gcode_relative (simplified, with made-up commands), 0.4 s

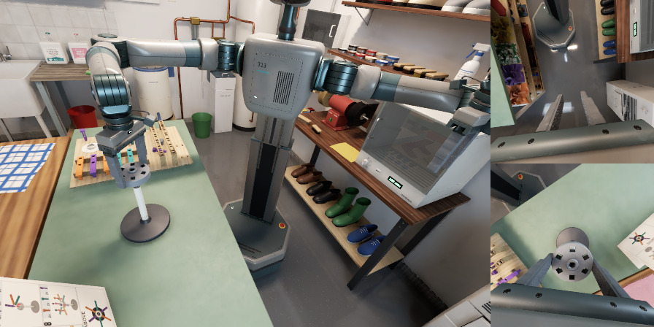R 640 -275 1126, 0 -2 -100, 99 10 -1, 94. L 362 553 1272, -1 0 -100, -70 71 1, 44. Base. Camera 1021 192 1595, -76 -23 -60, -36 93 10

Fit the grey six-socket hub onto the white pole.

T1 G91 G1 X0.1 Y0.0 Z-7.7 A0.0 B0.0 C0.0 S84.5
T2 G91 G1 X-0.1 Y-0.4 Z0.2
